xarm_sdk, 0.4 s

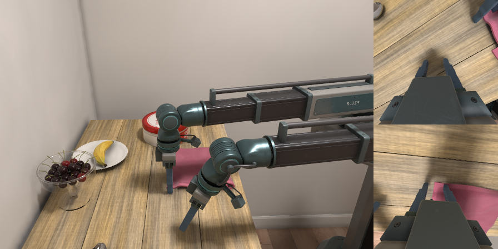R 614 -537 875, 0 -1 -100, -71 -71 1, 40. L 704 -379 892, 16 -34 -93, -94 -34 -4, 40. Camera 1157 42 1499, -65 -61 -46, -68 73 0
right.set_servo_cartesian([613.9, -537.2, 874.6, 179.4, -0.2, -44.9])
right.set_gripper_position(425)
left.set_servo_cartesian([703.8, -378.5, 892.4, -177.5, -22.0, -71.2])
left.set_gripper_position(423)

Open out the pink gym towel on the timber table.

right.set_servo_cartesian([614.1, -537.3, 874.6, 179.9, -0.1, -45.0])
right.set_gripper_position(0)
left.set_servo_cartesian([704.1, -378.8, 892.2, -177.5, -22.0, -71.2])
